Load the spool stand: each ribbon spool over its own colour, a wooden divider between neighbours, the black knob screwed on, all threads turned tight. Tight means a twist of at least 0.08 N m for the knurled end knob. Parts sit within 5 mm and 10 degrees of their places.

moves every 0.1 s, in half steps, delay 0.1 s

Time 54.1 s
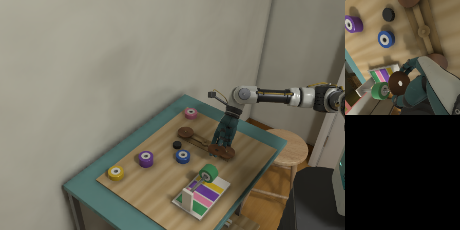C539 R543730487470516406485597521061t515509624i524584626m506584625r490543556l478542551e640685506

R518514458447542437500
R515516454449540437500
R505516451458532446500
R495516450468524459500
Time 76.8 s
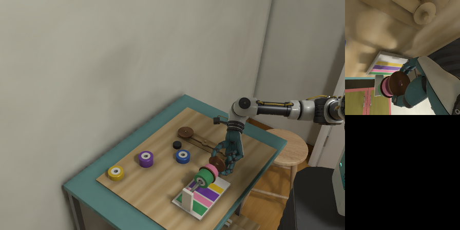C539 R542733471438500421539586468061t515508624i524584625m507585625r490542556l478542551e640695500

hold
R495502492
R491502487502502498500
R484502480
R482502478502502500500
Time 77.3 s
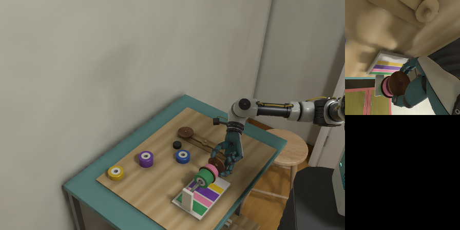C539 R541733470437501422540586469061t515508624i524584625m507585625r490542556l478542551e640697498

R481502476
R484502478
R484502480
R486502483
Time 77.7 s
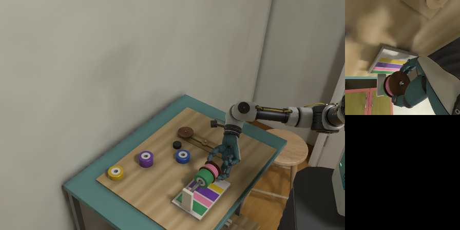C539 R538733466437501422539587469061t515508624i524584625m507585625r490542556l478542551e638700494

R491502487
R493502491
hold
hold
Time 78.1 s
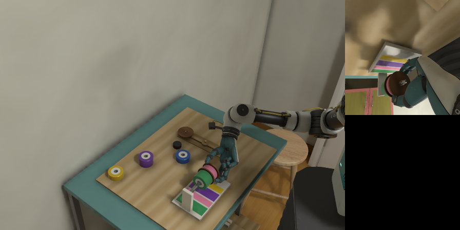C539 R536733463437501422539587469061t515508624i524584625m507585625r490542556l478542551e636703492

hold
Rt501506500i500496500m500497500
Rt499500500i500499500m500499500
Rt500498500i500502500m500502500
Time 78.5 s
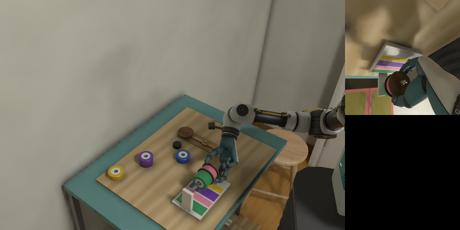C539 R536733463437501422539587469062t515507624i524584625m507585625r490542556l478542551e636703492

Rt500496500i500505500m500504500
Rt500494500i500508500m500508500r500499502l500499501
Rm500506500r500497503l501497503
Rt500498500i500503500m500503500r500499506l500499504
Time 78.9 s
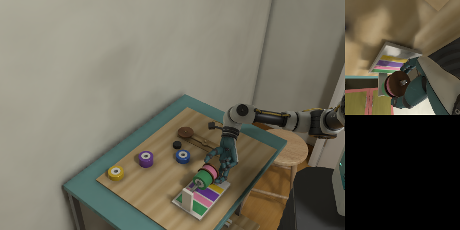C539 R536733463437501422539587469075t515501624i524592626m507592625r490541558l478541552e636703492

Rr500499504l500499503
Rr500500503l500501504
Rr500500502l501499504
R505502506r500500502l501499504
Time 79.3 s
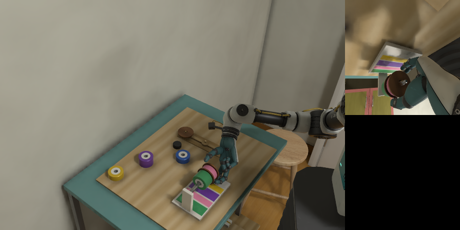C539 R536733463437501422539587469076t515501624i524592626m507593625r490540563l478540557e636703492

R514502517500500498500r500500502
R513496531506494503500r500500502
R498488542518482516500r500500502
R471482545534474537500
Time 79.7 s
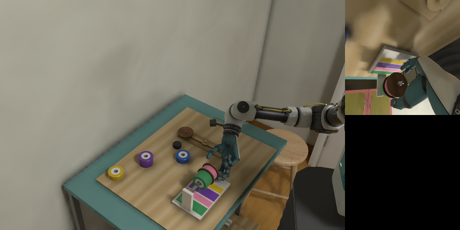C539 R538732468439502420539588473076t515501624i524592626m507593625r490540565l479539560e637700495

R444482544546468556500
R428486538555466565500
R421490532559464568500
R418494527563464566500
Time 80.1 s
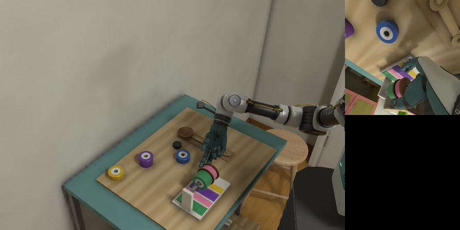C539 R527729477457510410503599510076t515501624i524592626m507593625r490540566l479539560e628701494

R414496525567462563500
R412498523570460557500t500505500i500496500m500495500
R412498521574460551500
R410496520575458546500i500496500
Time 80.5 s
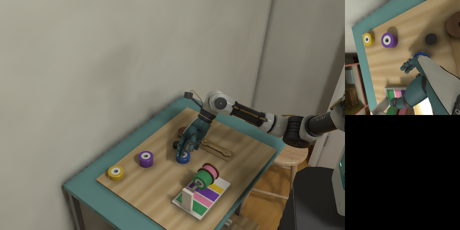C539 R511729483474539412454575547071t515504624i524590626m507590625r490540566l479539560e613707485

R407496516579454540500t500505500m500498500
R409496514582454532500t500501500i500501500m499500500
R411494511585452525500i500499500
R416496509584450517500i500499500
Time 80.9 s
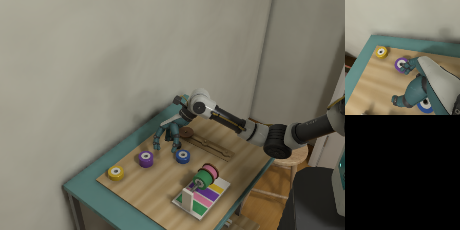C539 R492729488484576437422529555065t515508624i524588626m506588625r490540566l479539560e593707473

R422498506585450509500t500499500
R434508503580454500500m501500500
R451522497568462493500
R469534495547474489500
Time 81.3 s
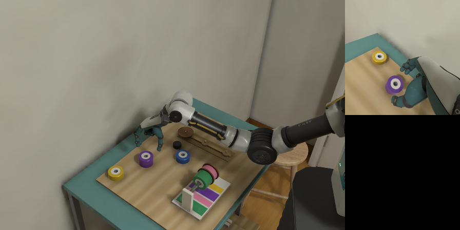C539 R478730491495599484405500532066t515507624i524587626m506588625r490540566l479539560e576701460

R487538495523488494500
R498530498508498497500
hold
hold
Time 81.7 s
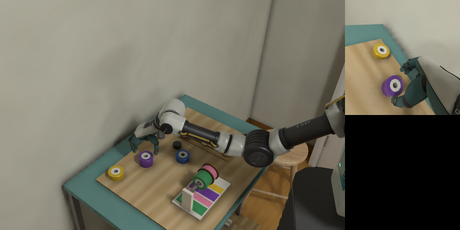C539 R475737492500600500403500524066t515507624i524587626m507588625r490540566l479539560e571699455

hold
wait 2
R504500496
hold
hold
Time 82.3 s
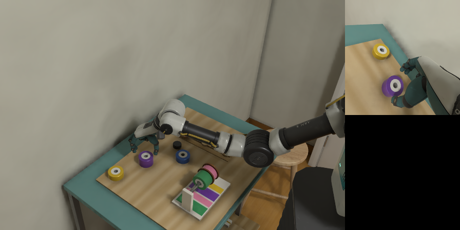C539 R475737491500600499403500524066t515507624i524587626m507588625r490540566l479539560e571699455

hold
R502512498
R502522498502500500500
R504532498
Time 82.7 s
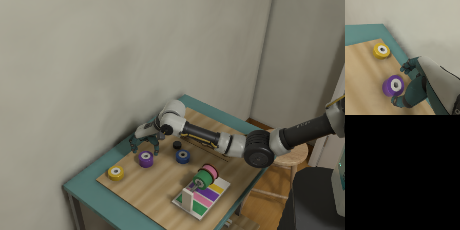C539 R476738491500600500403500524066t515507624i524587626m507588625r490540566l479539560e571699455

R502534498
R502532498
R502522498t500505500i500495500m500495500
R502512498i500491500
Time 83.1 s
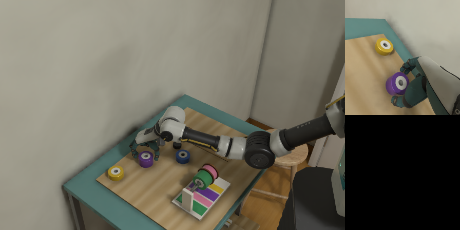C539 R476745491500600500403500524065t515507624i524587626m507588625r490540566l479539560e572700454

R502506498t500505500i500496500m500495500
Rt500504500i500495500m500495500
Rt500504500i500497500m500495500
Rt500503500i500498500m500499500
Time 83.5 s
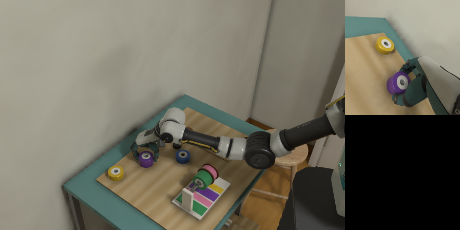C539 R476746491500600500403500524054t515512624i524580626m507581625r490540566l479539560e572700454

Rt501508499i499497499m500499499r500501498l500500498
Rt501512499i499495499m500497499r500500497l501500497
Rt501510499r500500497
R500500498t500511499i500492499m499494499r500500497l501501497
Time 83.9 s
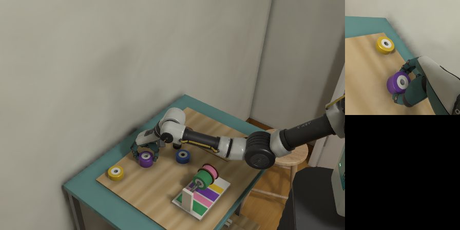C539 R476746491500600500403500524051t515514624i524580625m507580625r490540563l479539557e572700454

Rr500500497
R500498498t500511499m500494499r500500497l500500498
R502494498i499493500r500500497l500500498
R502484498
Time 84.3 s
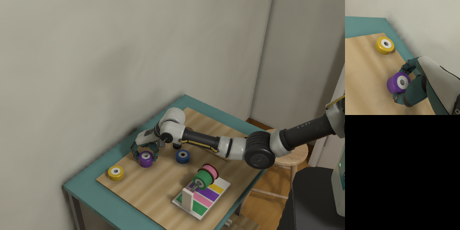C539 R476746491500600500403500524048t515515624i524578625m506579625r490540560l479540555e572700454

R502472498498500502500i499494500r500501497l500501498
R508462501492500505500t501509499i500495499m500497499l500501498
R521460506481500508500t501507499i500496499m500498500
R537468508465506510500t501506500i500497500r499502499l500501499
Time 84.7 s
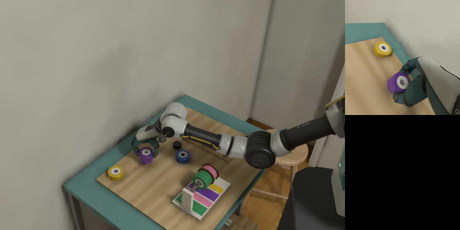C539 R477740491498600496403499524047t515515624i524577625m507578625r490541557l479541552e573700455

R555480508446516506500t500505500m500499500r499502500l500501500
R569488505432530499500t500504500i500497500r500501501l500500501
R577492502423540492500r500500502
R580494498420546484500t500503500i500498500r500499502l501499502
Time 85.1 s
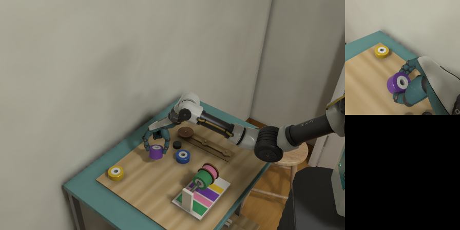C539 R488735492492591459408508537048t515515624i524578626m507579625r490542557l478541552e583705466

R584494497421548474500r500499502
R592494496424548466500l501499502
R600498498427546459500t501505499i500497499l500500501
R610504495431542453500t501506499
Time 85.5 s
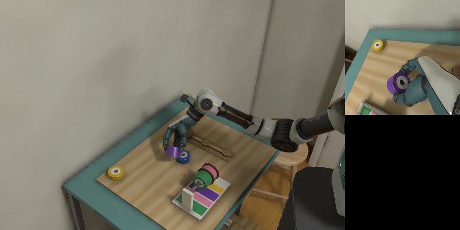C539 R505732490485560421429549550049t515514625i524578626m507579625r490541560l479540554e601707480

R620508491434534449500t501508499i499496499m499497499r500501499l500501499
R619510486438530446500i499495500m499496500r500501498
R615512482440532442500t501509500i499494500r500501498l500501498
R600512479439534438500r500501498
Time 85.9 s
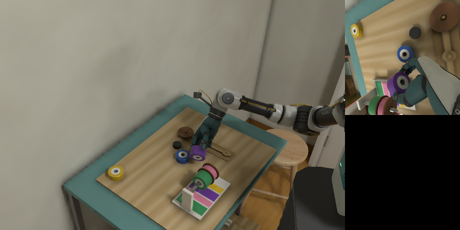C539 R529732487479526406466588532048t515515624i524578625m506578625r490542559l478541553e623701494

R582508479441538436500t501508499i500495499
R564504479445542433500t500506499i500496499m500498499
R552502478451544431500t500504499i500497499r500499501l501499501
R537504474455540436500t500503500i500498500m500499500r500499502l501499502
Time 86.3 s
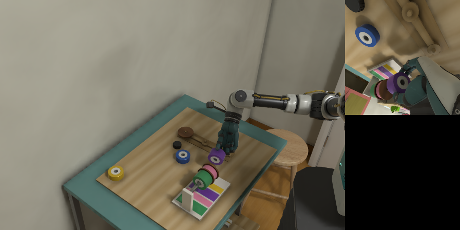C539 R544732483458503409514599496048t515515624i524577625m506578625r490543557l478542552e638691503

R523504471464536447500i500497500r500499503l501499502
R505504469476526466500t500506500m500498500
R489502471t500507499r499500500
R484502478498504498500i500496500m500497499r500500499
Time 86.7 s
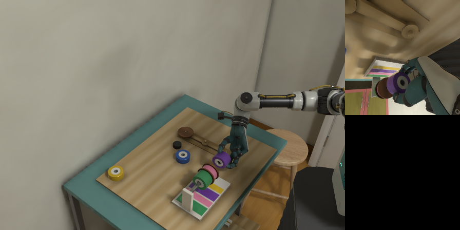C539 R548733478439500421540586469049t515515625i524578625m506579625r490542560l479540554e643687505

Rt500506499l500500499
Rt500505500
Rt500504500m500498500
Ri499497500r500500501l500500501
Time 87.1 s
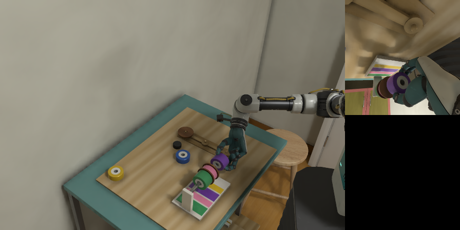C539 R546733476438500421540586469048t515514624i524577626m506578625r490542559l479540554e643689503

hold
Rm500499500
R496502498t500504500r500500501l501500501
hold
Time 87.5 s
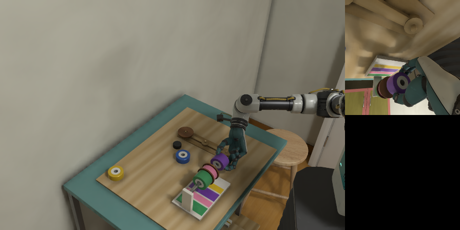C539 R546732476438500421540586469049t515514624i524578626m506579626r490542560l478540555e643689503

Rr500499501
R498504498
Rt500505499
R498502496m500498499
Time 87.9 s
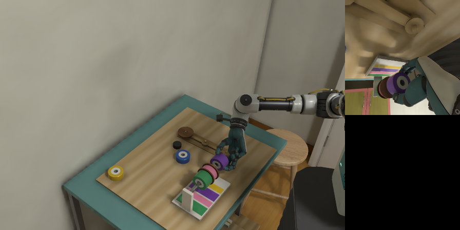C539 R546733476438500421540586469049t515514625i524578626m506579626r490541561l479540555e642690503

R495502490
R490504485
R484502480t501506500i500496499r500501499l500500499
R481502476t501507500m500497500r499501498
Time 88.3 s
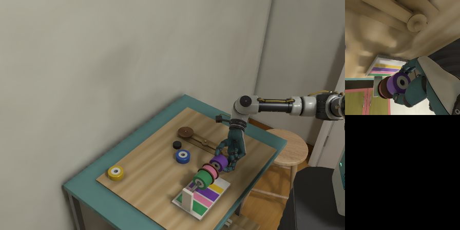C539 R545733474438500421540586469049t515514624i524578626m506579625r490541561l479540555e642691502

R481502476
R482502478t500508500i499496500r500500498l500501499
R482502478t500507499
R481502476
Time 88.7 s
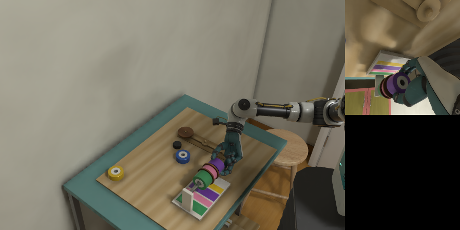C539 R541733470438500421540586469048t515515625i524578626m506578625r490541559l478541554e640696498

R481502476t500505499m500498499
R481502476t500504500i500497500r500500501l501499501
R481502476m501499500r500500502
R481502476t500504500l500499502
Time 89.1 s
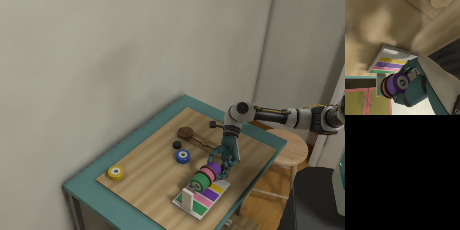C539 R537733465438500421540586469049t515514624i523577626m506578625r490541559l479541554e637701494

R486502481m500499500
R491502489r500500501l500500501
Rt500503500
Rr500500501
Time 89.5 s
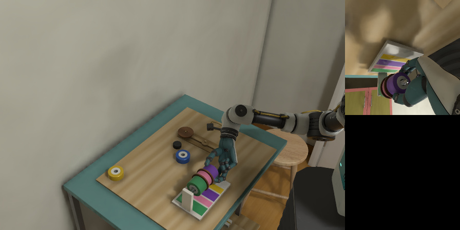C539 R535733462438500421540586469049t514514624i524578626m506579625r490541561l478540556e634705490

Ri500498500l501500501
Rt501505500
Rt500504500
Rt500501500i500499500m500499500l500500499
Rt500499500i500501500m500501500
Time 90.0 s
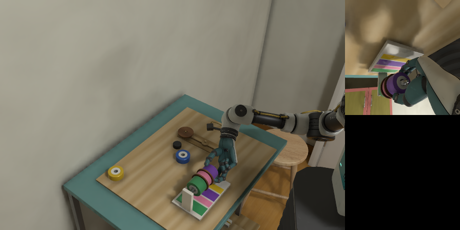C539 R535733462438500421540586469049t515514625i524578626m506579625r490541562l479540556e634705490

Rt500496500i500503500m500503500
Rt500495500i500505500m500505500
Rt500492500i500509500m500508500r500500502l500500502
Rt500496500m500506500l500499502
Ri500504500l500499502
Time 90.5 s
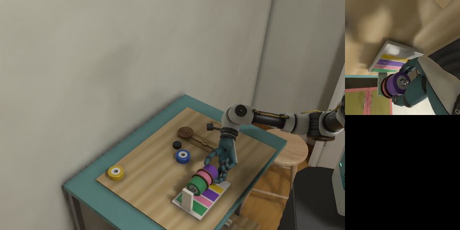C539 R535733462438500421540586469061t514508625i524584626m506584626r490541562l479540556e634705490

Ri500500499r500500502l500500502
Rt501500500
Rr500499501
R500502500r500499501
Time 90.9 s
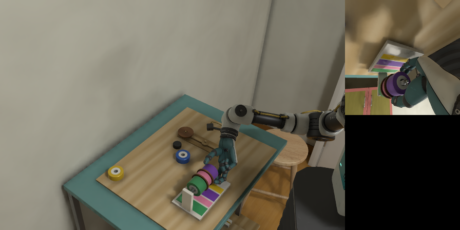C539 R535733462438500421540586469066t515506625i524587625m506588625r490541565l478539559e634705490

R502502502t500495500i500505500m500505500
R509504511
R516502522500498500500
R521498532502494498500
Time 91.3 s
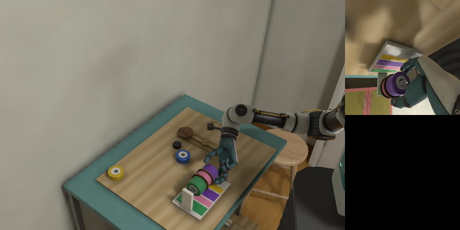C539 R536733464438500421540586469075t515502625i524591625m506592626r490540566l478540559e636702493

R519494542510490499500
R504488556529480511500
R485482570549468525500
R468484578564462534500
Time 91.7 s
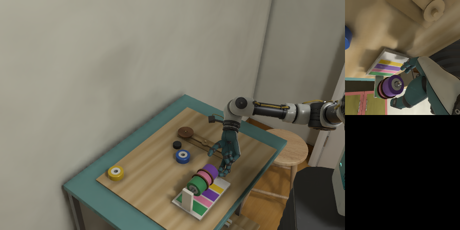C539 R540732472445506417540590480076t515501625i524592625m506592625r490540566l478540559e635698498

R460492581570462537500
R458496579570464537500
R458498577570468531500
R461500572567472525500
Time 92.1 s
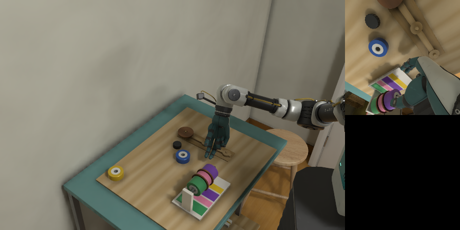C539 R533730489463535414514594532076t515501625i524592625m506592625r490540566l478540559e626698497

R463502570564474519500
R463502568562476514500
R463500568559478508500
R465500566557480504500
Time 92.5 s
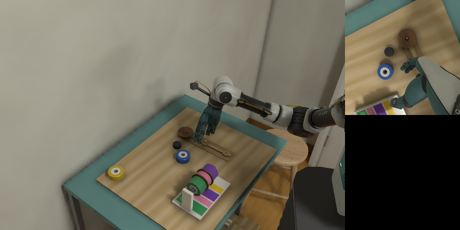C539 R526731505471566430492571570076t515501625i524592625m506592625r490540566l478540559e617702492

R468500564556482500500
R470500559556484494500
R472500557557486490500
R473504551555486486500
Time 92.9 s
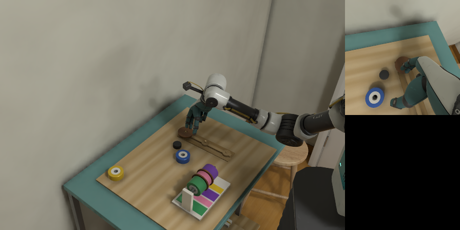C539 R519731522481590462479535592076t515501625i524592625m506592625r490540566l478540559e602706482

R479510544552486482500
R481520534546488479500
R486530522536492480500
R493536507521496488500
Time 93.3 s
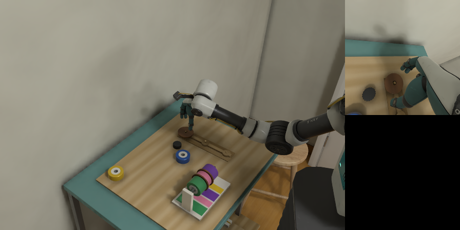C539 R516733532494599490474508596076t515501625i524592625m506592625r490540566l478540559e594706476

R498534500510498495500
R500522498504500498500
hold
hold
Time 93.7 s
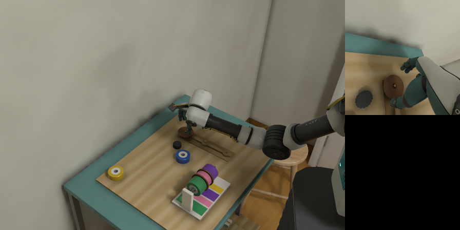C539 R515739533500600500472500596076t515501625i524592625m506592625r490540566l478540559e592707472

hold
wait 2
R504500498
hold
hold
